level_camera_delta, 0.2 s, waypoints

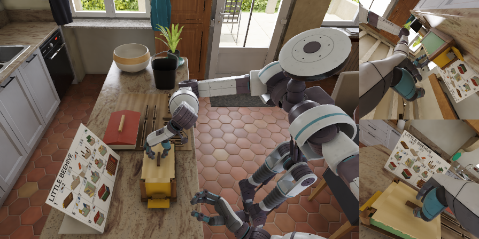R -87 841 701, -1 100 1, -100 -1 0, 28, tips 21 34 153, 30 82 155, 6 82 154. L 76 834 440, -97 -24 -1, -1 7 -100, 26, tips 21 -35 153, 29 -81 154, 6 -81 155. Base. Camera 1986, 1 66 75, 100 -2 0

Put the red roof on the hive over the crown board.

R487485518500500500501t500500500i500500500m500500500 L500500500500500500501t500501501i500501500m500500500 B500500500
